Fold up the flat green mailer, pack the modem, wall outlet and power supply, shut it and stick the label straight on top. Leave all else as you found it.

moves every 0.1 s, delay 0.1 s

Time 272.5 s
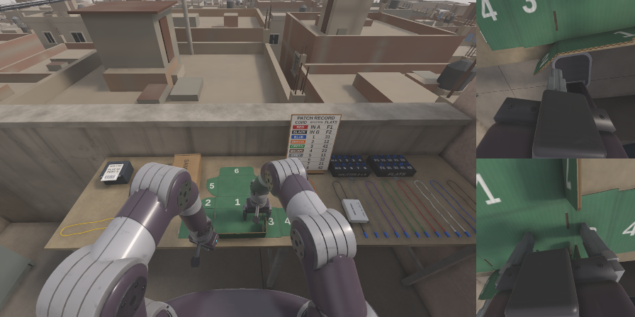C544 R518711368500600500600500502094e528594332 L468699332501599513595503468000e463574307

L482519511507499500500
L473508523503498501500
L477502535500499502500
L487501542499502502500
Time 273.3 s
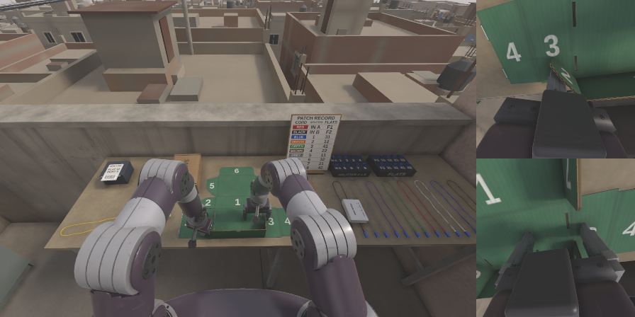C544 R518711368500600500600500502094e528594332 L461706352499599513595505470000e458584321

L524502510489487500500
L526501505488486500500
L523501502488486500500
L519502498490487500500
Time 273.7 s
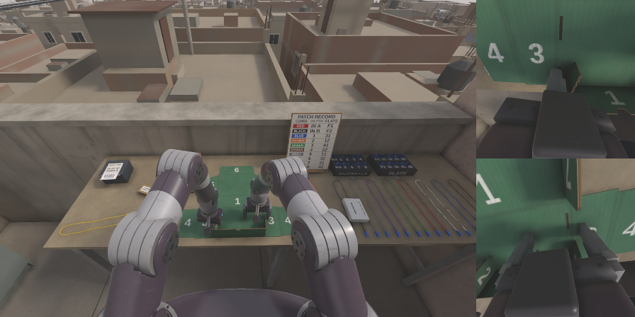C544 R518709368500600500600500502094e528593332 L471705355498600496599502488000e465584329

L517502494492490501500
L515502490494493501500
L513501490496495501500
L508501493
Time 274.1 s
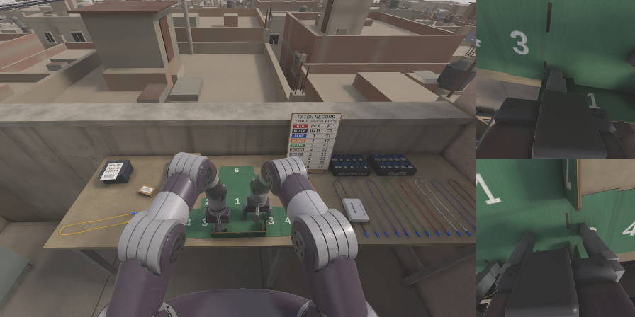C544 R518709368500600500600500502094e528593332 L478706352498599485600502501000e469588330

L502500500
L499500509502500499500
L498499519504500498500
L497498530506500497500
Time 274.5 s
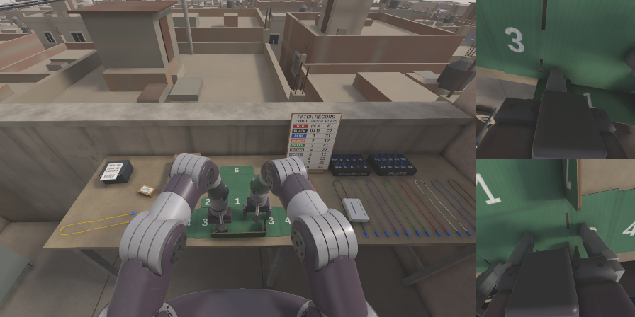C544 R518709368500600500600500502094e528593332 L479706353498599486600502502000e471589330

L494496538508500496510
L487492542508500497508
L479488543507500498531
L470490541505500499500
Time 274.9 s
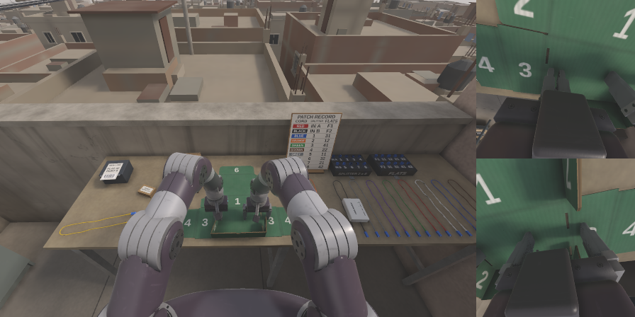C544 R518709368500600500600500502094e528593332 L475703369503600496600497502006e466590332

L464494537502500499533
L465497532501500499500
L470500527501500499507
L480507519500500499500
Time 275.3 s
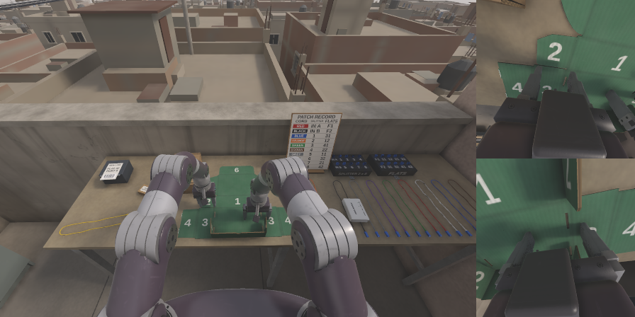C544 R518709367500600500600500502094e528593331 L461701384505600499600495502060e456594336

L489514511
L497518504
L500516501
L501509500
